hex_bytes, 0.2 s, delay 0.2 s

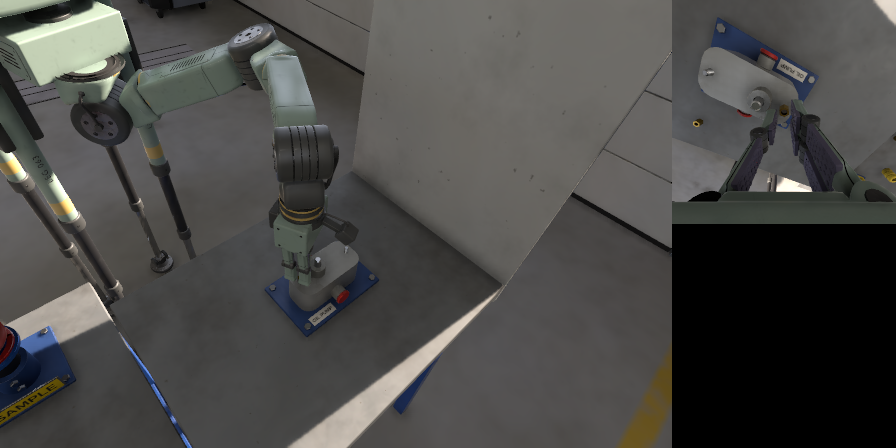R -21 553 393, 0 100 0, -35 0 -94, 17. Base. Camera 1501, 5 74 67, 100 -7 0

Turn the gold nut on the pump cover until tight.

8008028097FB7FD273DBB800800800
